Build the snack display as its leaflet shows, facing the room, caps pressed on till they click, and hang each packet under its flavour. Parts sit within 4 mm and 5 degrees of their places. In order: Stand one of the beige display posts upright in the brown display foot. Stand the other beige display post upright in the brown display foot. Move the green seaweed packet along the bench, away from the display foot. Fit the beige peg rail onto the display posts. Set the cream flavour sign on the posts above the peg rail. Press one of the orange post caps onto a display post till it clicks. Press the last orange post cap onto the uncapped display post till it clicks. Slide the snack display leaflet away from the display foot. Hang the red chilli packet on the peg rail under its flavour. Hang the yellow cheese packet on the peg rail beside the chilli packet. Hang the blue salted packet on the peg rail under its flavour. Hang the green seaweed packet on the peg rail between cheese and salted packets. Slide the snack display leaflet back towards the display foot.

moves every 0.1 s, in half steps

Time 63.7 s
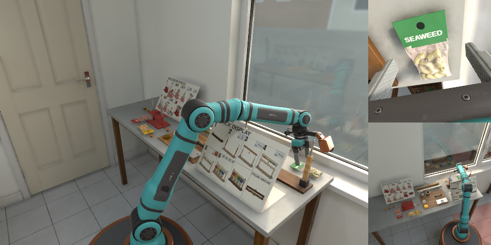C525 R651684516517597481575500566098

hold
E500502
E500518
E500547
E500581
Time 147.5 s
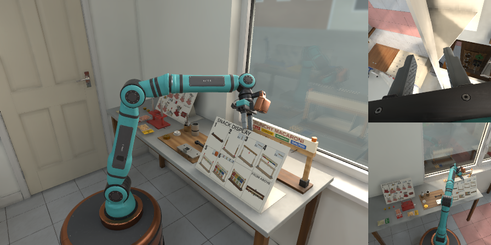C525 R571630503496575434569550553040

hold
hold
hold
hold
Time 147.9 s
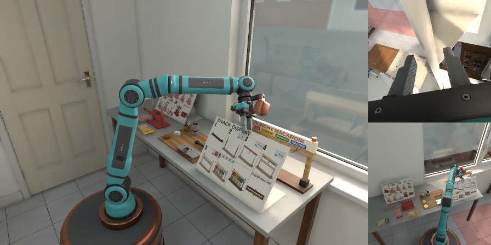C525 R570632502497575434569550553040

hold
R497498500500500500460
hold
hold
hold
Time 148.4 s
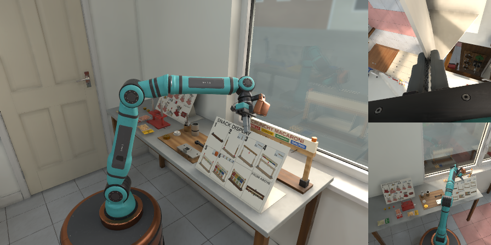C525 R570632501496575434569550553002

hold
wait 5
R488496493
R473496482
R456496468
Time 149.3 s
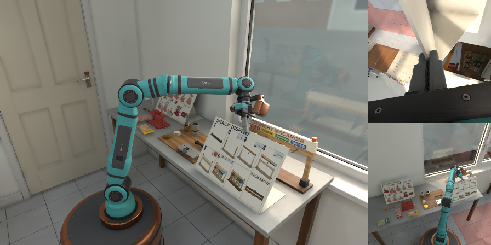C525 R568632500496575434569550553002

R447496461
R443496459
R443498459
R442498457
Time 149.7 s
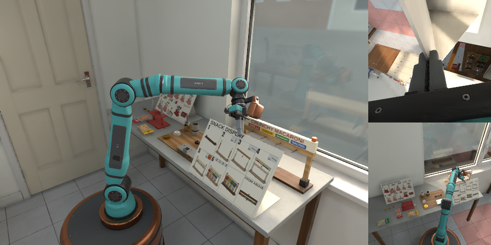C525 R560632493497575434569549553002

R442498457
R445498460
R451496465
R462496473
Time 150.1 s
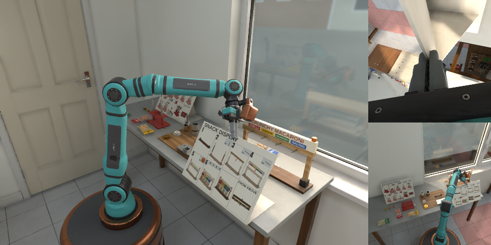C525 R552632487497575434569549553002

hold
hold
hold
hold
R494498501500500500540
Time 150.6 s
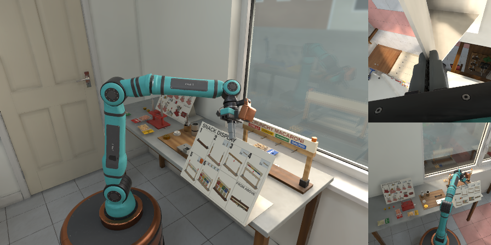C525 R550632486497575434569549553002

R497498500500500500540
R497498500500500500540
R497498500500500500540
R497496500500500500540
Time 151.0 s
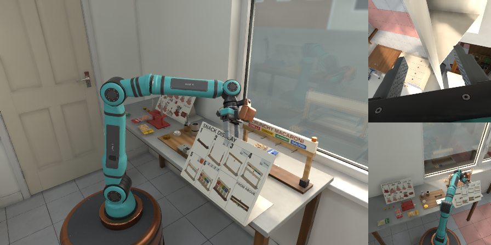C525 R550632486497576435569549553078

R496496502500500500531
hold
hold
R498486509
R499466524
